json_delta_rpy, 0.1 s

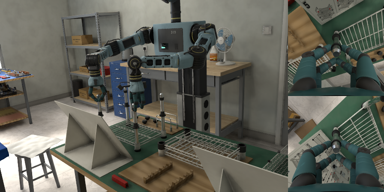R 593 -145 230, -1 0 -100, -78 62 1, 19, tips 18 -17 130, 19 18 131, -19 5 127, -19 -6 127. L 570 151 229, 0 0 -100, -47 -88 0, 18, tips 18 18 130, 19 -16 130, -19 -5 126, -19 5 126. Base. Camera 1423 1076 627, -67 -69 -26, -70 71 -7

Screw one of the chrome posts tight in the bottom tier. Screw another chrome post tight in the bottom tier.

{"right": {"position": {"x": 1.5, "y": -1.8, "z": -0.3}, "rotation": {"roll": 0.0, "pitch": -0.1, "yaw": -6.2}, "grip": 0.03}, "left": {"position": {"x": 1.6, "y": 1.3, "z": 0.0}, "rotation": {"roll": 0.0, "pitch": 0.0, "yaw": -6.4}, "grip": 0.03}}
